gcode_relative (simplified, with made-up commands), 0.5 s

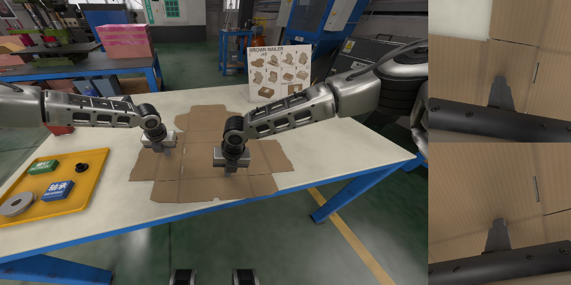R 425 -49 16, 8 3 -100, 0 -100 -3, 0. L 524 191 17, 22 -1 -98, 0 -100 1, 0. Base. Head 0 43. Camera 122 0 449, 73 0 -68, 0 -100 0

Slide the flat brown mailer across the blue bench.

T1 G91 G1 X-29.0 Y-4.7 Z0.0 A-0.5 B1.2 C0.0 S0.2
T2 G91 G1 X-16.3 Y-10.2 Z0.4 A-0.1 B1.7 C0.0 S1.0
